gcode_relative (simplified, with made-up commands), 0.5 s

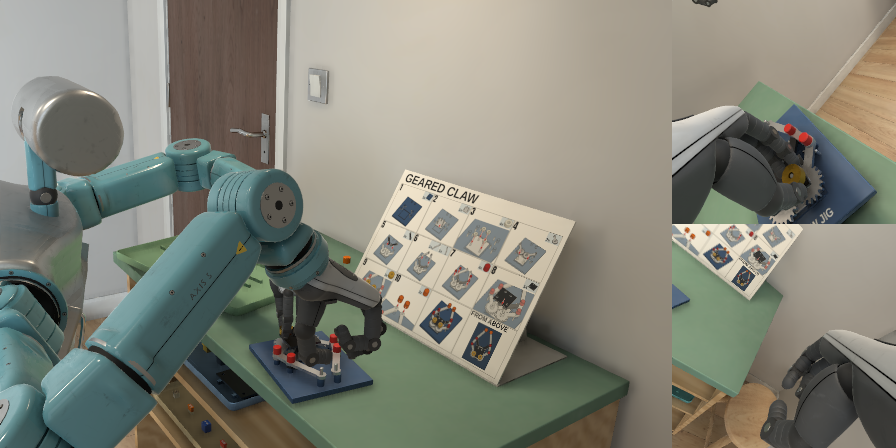R 490 -392 208, 0 0 -100, 99 15 0, 8, tips 18 30 107, 18 63 108, 6 43 74. L 531 6 57, 0 -1 -100, -13 99 -1, 16, tips 16 -30 124, 24 -62 126, 6 -60 125. Base. Camera 272 -1008 574, 30 90 -30, 95 -30 5

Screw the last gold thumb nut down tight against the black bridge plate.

T2 G91 G1 X0.0 Y0.1 Z-0.4 A0.2 B-0.1 C-47.0 S0.8
T2 M100 (thumb) 0.2 -5.3 -2.3
T2 M100 (index) -0.8 3.3 -1.4
T2 M100 (middle) 0.1 1.3 -0.6
